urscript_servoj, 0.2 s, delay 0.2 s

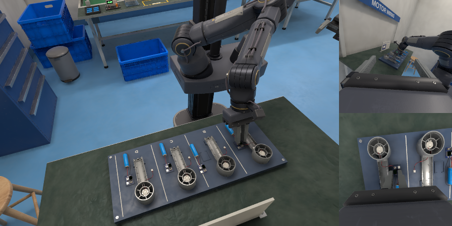R joints -58 81 -91 105 81 63 -51, 519 -163 26, 29 1 -96, 2 -100 0, 13. L joints 40 6 0 118 64 88 56, 379 233 245, 41 -91 -7, -88 -42 21, 110. Torso joints 445. Base. Camera 832 -475 575, -67 15 -72, 28 96 -6
servoj([-1.0078, 1.4089, -1.5894, 1.8241, 1.4050, 1.0980, -0.8841]) # right
rq_move(225) # right
servoj([0.7022, 0.1086, 0.0036, 2.0631, 1.1231, 1.5355, 0.9859]) # left
rq_move(0) # left
set_torso([0.445])
set_base([0.000, 0.000, 0.0000])

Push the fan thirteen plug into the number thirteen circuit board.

servoj([-0.8543, 1.4259, -1.5843, 1.5141, 1.1490, 1.3745, -0.6535]) # right
servoj([0.7020, 0.1069, 0.0038, 2.0626, 1.1230, 1.5365, 0.9878]) # left
set_base([0.000, 0.000, 0.0003])
